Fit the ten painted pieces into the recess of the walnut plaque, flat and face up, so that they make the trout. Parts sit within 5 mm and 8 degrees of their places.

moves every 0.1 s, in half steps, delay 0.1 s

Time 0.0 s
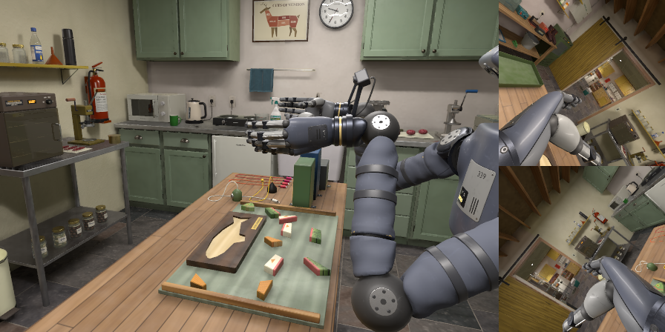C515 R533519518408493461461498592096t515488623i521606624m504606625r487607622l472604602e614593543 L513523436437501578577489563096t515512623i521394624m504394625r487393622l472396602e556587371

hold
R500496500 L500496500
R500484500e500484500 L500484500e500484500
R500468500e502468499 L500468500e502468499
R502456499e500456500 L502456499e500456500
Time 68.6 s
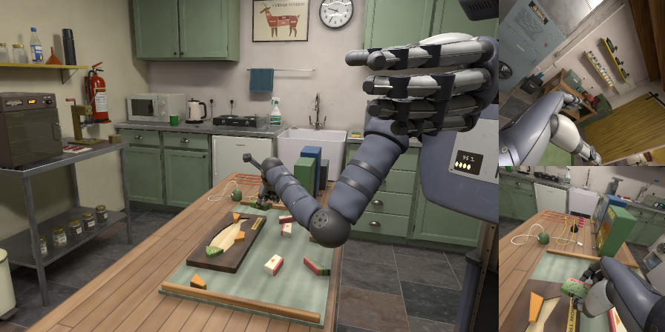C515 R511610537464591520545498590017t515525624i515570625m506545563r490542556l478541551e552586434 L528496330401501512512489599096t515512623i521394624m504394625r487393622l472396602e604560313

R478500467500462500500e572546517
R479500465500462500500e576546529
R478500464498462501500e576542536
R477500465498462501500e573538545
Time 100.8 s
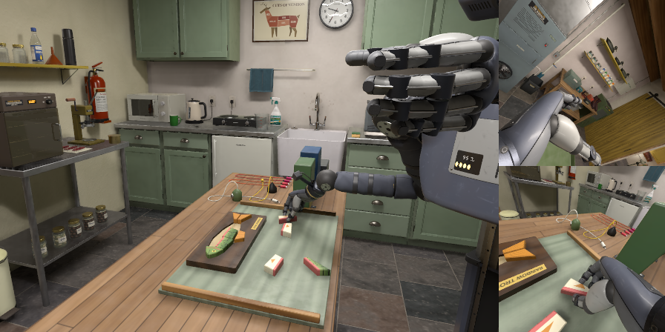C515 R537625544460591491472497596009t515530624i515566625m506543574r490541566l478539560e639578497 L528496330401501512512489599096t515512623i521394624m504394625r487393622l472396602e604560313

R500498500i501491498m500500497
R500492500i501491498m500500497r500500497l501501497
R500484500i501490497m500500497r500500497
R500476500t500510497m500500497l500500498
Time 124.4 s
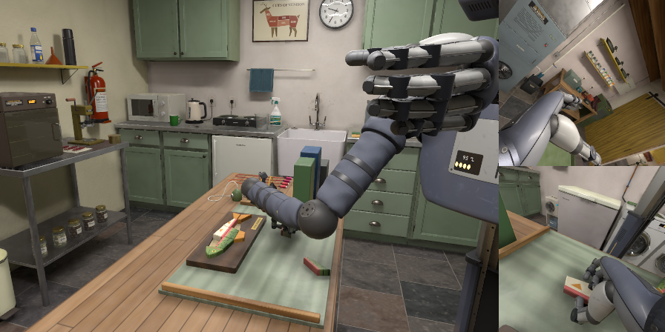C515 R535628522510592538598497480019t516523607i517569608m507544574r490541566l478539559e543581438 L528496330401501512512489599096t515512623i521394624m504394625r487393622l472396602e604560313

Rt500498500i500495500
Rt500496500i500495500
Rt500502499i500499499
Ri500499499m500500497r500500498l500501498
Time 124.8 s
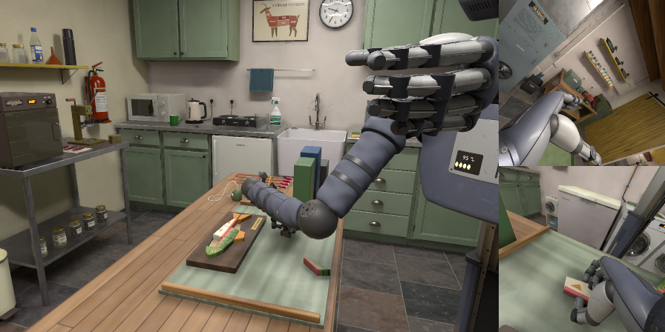C515 R535628522510592538598497480018t516521607i518564608m507544574r490541566l478539559e543581438 L528496330401501512512489599096t515512623i521394624m504394625r487393622l472396602e604560313

Ri500500499r500500497l501501498
R500496500i500497499m500500497l501500497
R500488500m500500497r500500497l500500498
R500480500
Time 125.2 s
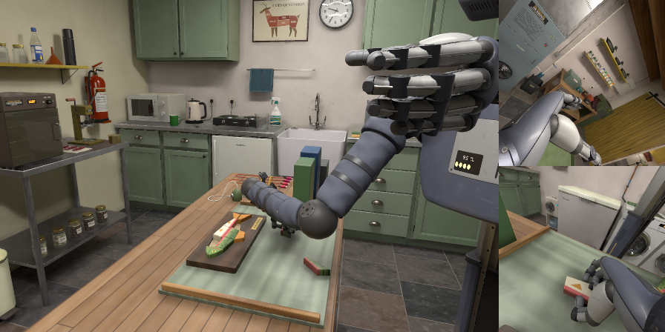C515 R535627522510592538598497480017t516523607i517567608m507544571r490541563l479539557e542581438 L528496330401501512512489599096t515512623i521394624m504394625r487393622l472396602e604560313

R500472500m500500498l500501499
R496466501500496500500e481478487
R490460503500488500500e479472481
R480460507500478500500e491484482
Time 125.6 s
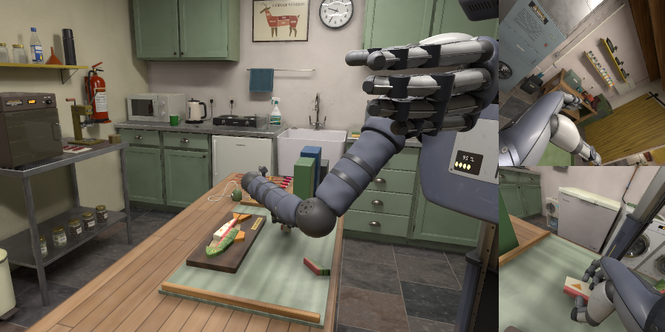C515 R534620522509592538599497484017t517523607i517566608m507544568r490541561l479540555e539577436 L528496330401501512512489599096t515512623i521394624m504394625r487393622l472396602e604560313

R473470510500468500500t500502499m500500499r500501499l500500499e504498485
R471480511502464499500
R469486513502462499500r500501499
R468490511500462500500i501496498m500500499r500500499e522516493
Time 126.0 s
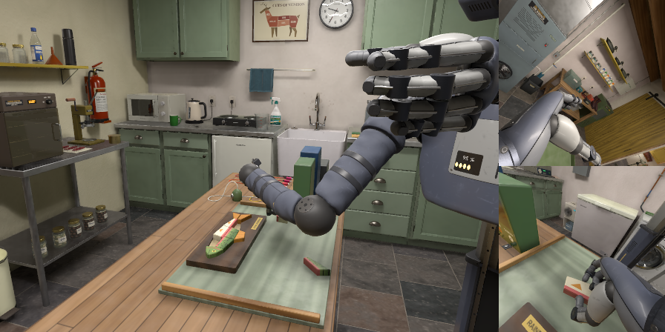C515 R527614524499592539599497510017t517524607i517567608m507544568r490542560l478540554e541577433 L528496330401501512512489599096t515512623i521394624m504394625r487393622l472396602e604560313

R468492511500462500500e535532504
R468496511500462500500e546544516
R470498510501462502500r500500499l500500499e551546522
R470498507501462502500t500502499i501495498m500500499e552544526
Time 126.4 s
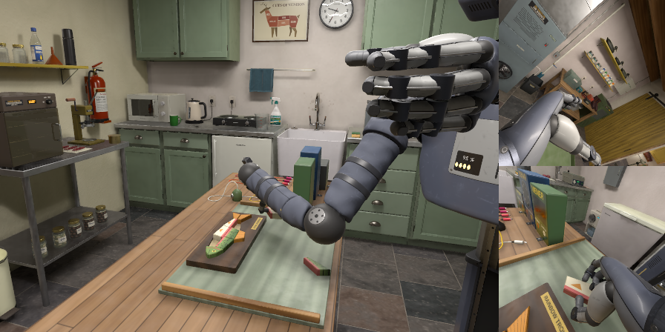C515 R519613526488592537592497538017t517523607i518567608m507544567r490541560l478540554e550585436 L528496330401501512512489599096t515512623i521394624m504394625r487393622l472396602e604560313

R470498507500462500500t500503499r500501498l500501499e552542534
R470498507500462500500m500501498e550538540
R469500505498462501500i500494498l501501499e541528529
R471500504498462501500t499503498m500501498r499501499e529518516
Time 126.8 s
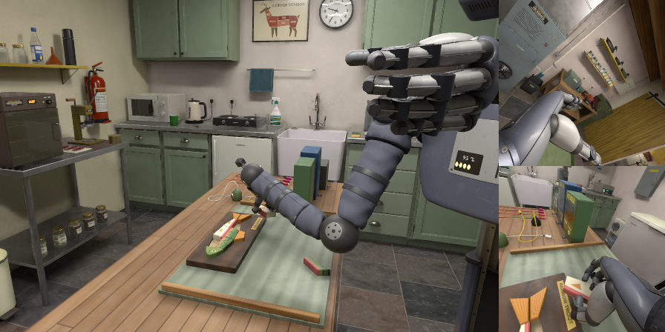C515 R513613527479592533580497560017t517524607i518567608m507544565r490542558l478541553e560593443 L528496330401501512512489599096t515512623i521394624m504394625r487393622l472396602e604560313

R472498503501462502500l500500499e535520524
R473500500500462500500r500500498l500500499e538522532
R473500500500462500500e532516526
R472500499500462500500
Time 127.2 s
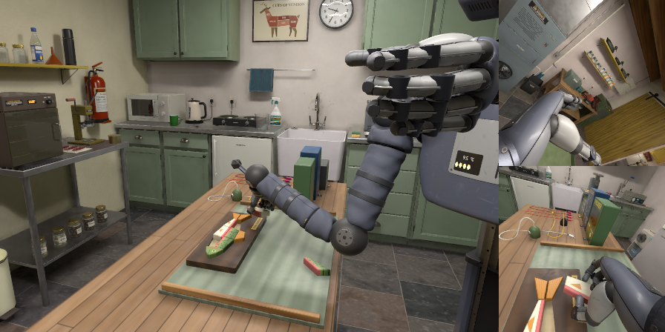C515 R506613527470592524556497582017t517524607i517567608m507545564r490543556l478541552e567597448 L528496330401501512512489599096t515512623i521394624m504394625r487393622l472396602e604560313

R473498497501462502500
R474498495500462503500
R474500492498462501500
R474500492500462500500
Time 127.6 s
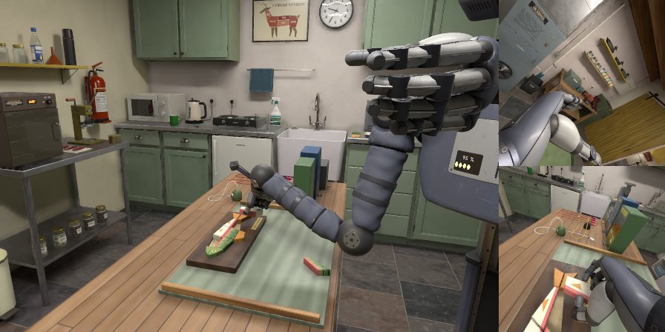C515 R500613526464592515534497594017t517524607i517567608m507545564r490542556l478541551e572599452 L528496330401501512512489599096t515512623i521394624m504394625r487393622l472396602e604560313

R474500492500462500500
R474498489500462500500
R475498486500462500500
R477500485500464500500e524506529
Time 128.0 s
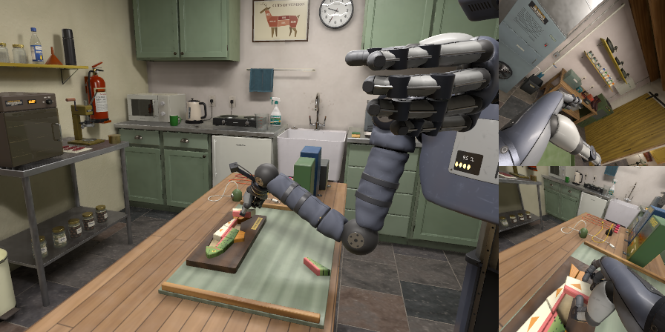C515 R493613522462592503502497600017t517524607i517567608m507545564r490542556l478541551e576600456 L528496330401501512512489599096t515512623i521394624m504394625r487393622l472396602e604560313

R477500482500464503500e524506532
R476500481498462501500
R477500479500462500500
R477498479500462500500
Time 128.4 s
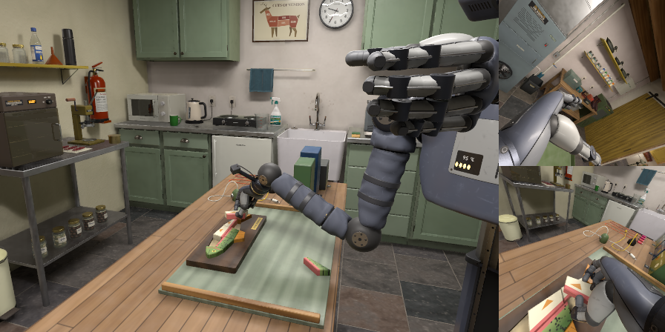C515 R489613518462592493477497597017t517524607i517567608m507545564r490542556l478541551e580601463 L528496330401501512512489599096t515512623i521394624m504394625r487393622l472396602e604560313

R478498477498462501500
R478500474498462501500
R479500471500462500500
R479500471500462500500
